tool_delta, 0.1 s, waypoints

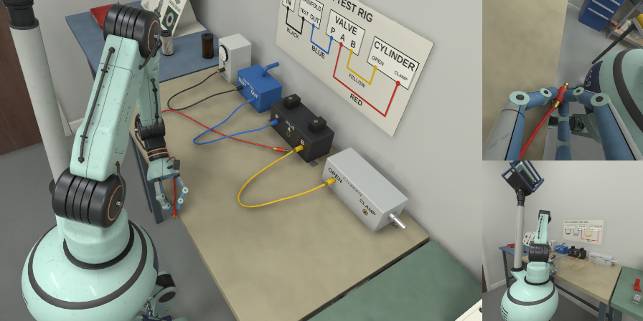R -183 906 652, 28 61 -74, -95 6 -31, 11, tips 0 -17 145, 9 5 143, -11 9 144. Base. Camera 924, 2 73 68, 100 -2 0

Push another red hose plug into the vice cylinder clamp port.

R511492491502521500489t500506498i498499499m504495497 B500500500
